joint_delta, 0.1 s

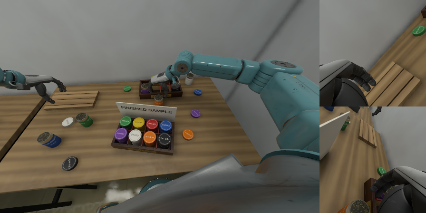R joints 82 49 -82 101 74 -52 8, 537 -165 104, 1 0 -100, 71 71 0, 68, tips 15 6 125, 21 88 125, 4 88 125. L joints 94 46 -90 65 91 -50 -4, 657 316 143, 0 0 -100, -92 38 0, 65, tips 15 -7 125, 22 -87 125, 4 -86 125. Torso joints 307. Base. Head -20 51. Camera 140 -26 516, 58 -22 -78, -35 -94 0

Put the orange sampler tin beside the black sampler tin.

R498499499498499501500499t500500500i500500500m500500500 L500500500500500500500501t500500500m500500500 B500500500
